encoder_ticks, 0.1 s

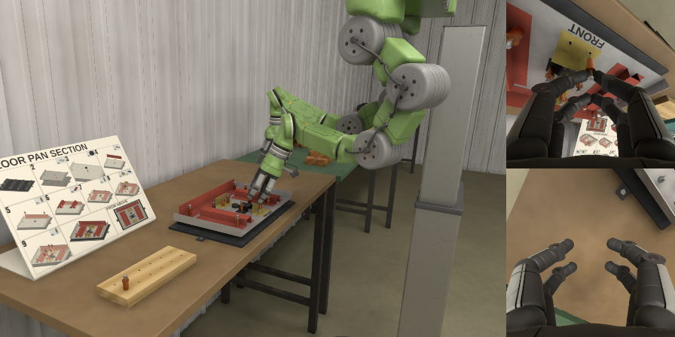R joints 0 -7 48 71 120 148 76, 493 -196 969, 0 0 -100, 72 69 0, 43, tips 19 -30 147, 18 30 147, -18 29 146, -18 -29 146. L joints -24 -54 69 83 11 -101 -6, 403 152 939, 36 22 -91, -50 87 1, 4, tips 18 9 147, 18 -11 146, -18 -5 146, -18 7 146. Torso joints 821. Base. Camera -124 1178 1352, 45 -85 -27, -88 -47 2
2045,1969,2596,2860,3409,3733,2918,43,19,-30,147,18,30,147,-18,29,146,-18,-29,146,1779,1435,2838,2995,2171,898,1985,4,18,9,147,18,-11,146,-18,-5,146,-18,7,146,821,0,0,2048

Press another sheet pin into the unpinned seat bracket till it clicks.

2045,1969,2596,2859,3410,3732,2918,43,19,-29,147,18,30,147,-18,29,146,-18,-28,146,1774,1448,2841,2977,2175,883,1989,0,18,5,146,19,-5,144,-18,1,144,-18,1,144,821,0,0,2048
